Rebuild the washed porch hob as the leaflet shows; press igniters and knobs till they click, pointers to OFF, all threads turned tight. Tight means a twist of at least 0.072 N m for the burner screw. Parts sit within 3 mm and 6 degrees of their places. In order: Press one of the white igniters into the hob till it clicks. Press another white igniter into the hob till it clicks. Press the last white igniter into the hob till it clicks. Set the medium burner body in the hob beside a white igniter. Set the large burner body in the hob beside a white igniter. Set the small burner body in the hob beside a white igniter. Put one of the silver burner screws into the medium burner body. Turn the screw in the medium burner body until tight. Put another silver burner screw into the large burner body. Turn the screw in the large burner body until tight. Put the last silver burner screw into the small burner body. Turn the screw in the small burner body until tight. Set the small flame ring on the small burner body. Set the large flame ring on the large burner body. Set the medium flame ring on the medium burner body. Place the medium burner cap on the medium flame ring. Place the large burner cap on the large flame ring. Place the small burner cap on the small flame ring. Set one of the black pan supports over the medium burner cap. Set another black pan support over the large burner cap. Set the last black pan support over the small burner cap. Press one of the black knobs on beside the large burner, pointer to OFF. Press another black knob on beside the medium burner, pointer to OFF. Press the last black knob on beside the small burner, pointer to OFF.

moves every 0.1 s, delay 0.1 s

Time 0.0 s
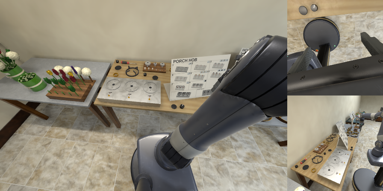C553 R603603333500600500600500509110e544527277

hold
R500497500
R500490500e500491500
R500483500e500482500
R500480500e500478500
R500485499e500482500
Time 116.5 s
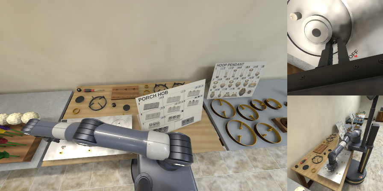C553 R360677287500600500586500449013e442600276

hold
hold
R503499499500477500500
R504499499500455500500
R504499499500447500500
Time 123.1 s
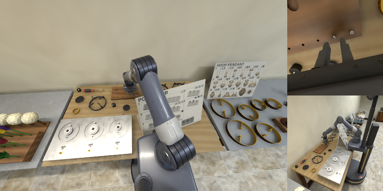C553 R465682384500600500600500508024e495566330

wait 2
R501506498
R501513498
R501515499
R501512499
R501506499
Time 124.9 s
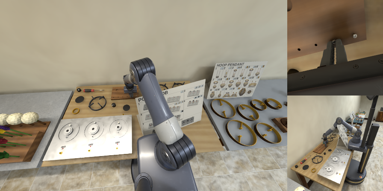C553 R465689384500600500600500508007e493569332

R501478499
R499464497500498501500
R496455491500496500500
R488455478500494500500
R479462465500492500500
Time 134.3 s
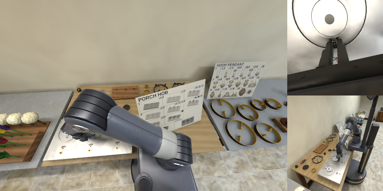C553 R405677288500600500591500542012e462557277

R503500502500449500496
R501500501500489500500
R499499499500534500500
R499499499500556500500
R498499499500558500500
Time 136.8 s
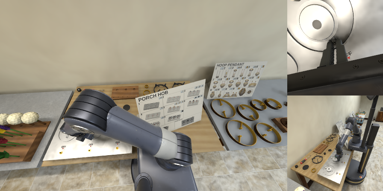C553 R404678288500600501588500452008e461558277

R501499500500509500500
R503499499500465500500
R503499499500445501500
R503500500499445501500
R503500500499465500500
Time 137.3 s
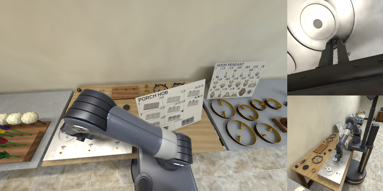C553 R405677288500600500600500497012e462558277

R502500500500487500500
hold
hold
R502499500500476500500
R504499501500451500500
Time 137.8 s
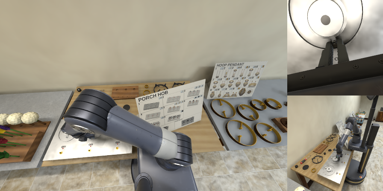C553 R405678288499600500598501522013e462557277

R505499500500441499500
R504499500500448500496
R501499500500489500500
R499499499500534500500
R498499499500555500500
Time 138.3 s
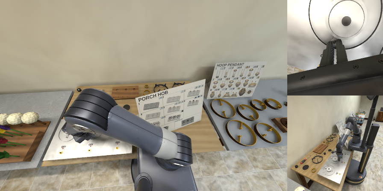C553 R406678288500600500582500558008e462557277

R498499499500560500500
R498499500500560500500
R498499501501560500500
R498499502501560500500
R499499502501550500504
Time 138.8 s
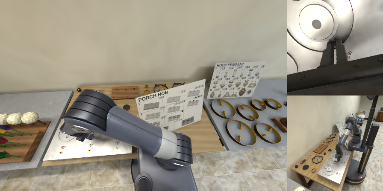C553 R404678288500600500588500452008e461558277

R501499501500510500500
R503499499500466501500
R504499499500445501500
R504499499500440500500
R504500500500441500500
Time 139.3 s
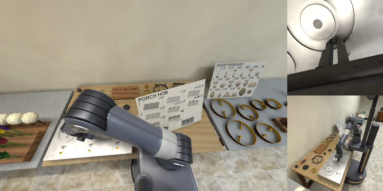C553 R405677288500600500600500499012e462558277

R504500501499440500500
R504499502499440500500
R503499502500449500496
R501499500500490500500
R499499498500534500500
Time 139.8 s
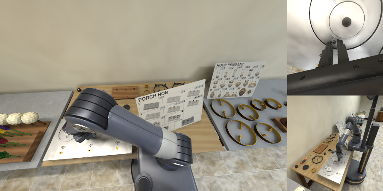C553 R406677289500600500570500571012e462557278

R498500498500555500500
R498500499501560500500
R498500500501560500500
R498500500500558500500
R498500501500559500500
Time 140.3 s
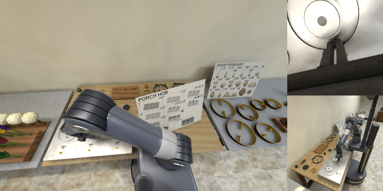C553 R404677288500600500596500473008e462558277

R499500502500552500504
R501500501500510501500
R502499499500466501500
R503499498500444500500
R504499499500441500500
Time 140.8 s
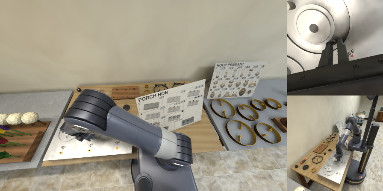C553 R404678288500600500597500478012e462558277

R505499500500441500500
R504499501499442500500
R504500502499441500500
R503500502500449500496
R501499500500490500500
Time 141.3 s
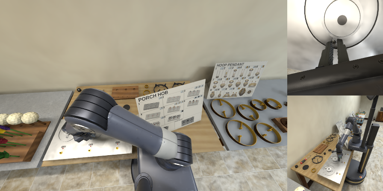C553 R406678289500600500567500574009e462557278

R500499499500534500500
R499499498500555500497
R498499499501560500500
R498499500501559500500
R498499500500559500500
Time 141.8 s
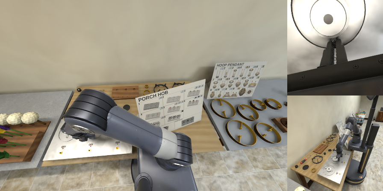C553 R405678288500600500600500494008e462558277

R498499501500559500500
R499499501500551500504
R501499500500511500500
R503499499500465500500
R503499499500444501500
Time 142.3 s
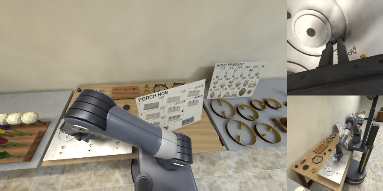C553 R404678288500600500590500456012e461558277

R504499499500440501500
R504499500500441500500
R504500501500440500500
R504500502500441500500
R504499502499449500496
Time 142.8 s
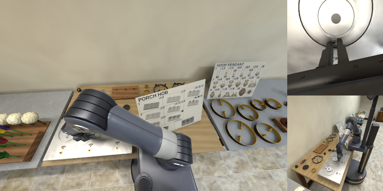C553 R406678288500600500579500561012e462557278

R501499500500490500500
R499499499500534500500
R498499499500555500500
R498499499500559500500
R498499500501560500500
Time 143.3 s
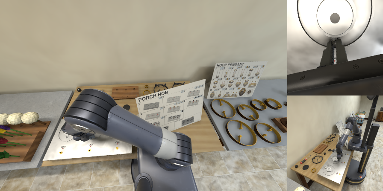C553 R405678288500600500599500517008e462557278

R498499501501560500500
R498499502500559500500
R499499502500551500504
R501499501500510500500
R503499499500465500500
